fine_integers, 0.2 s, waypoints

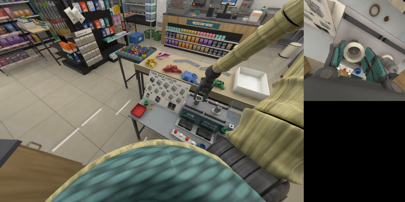R 486 -567 253, 0 0 -100, -66 -75 0, 56. Base. Head -21 50. Camera 122 -28 850, 60 -23 -77, -35 -94 0
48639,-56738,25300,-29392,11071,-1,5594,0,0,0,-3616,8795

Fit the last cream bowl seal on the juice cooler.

48744,-56833,24482,-29390,11069,72,3908,1,0,0,-3599,8796
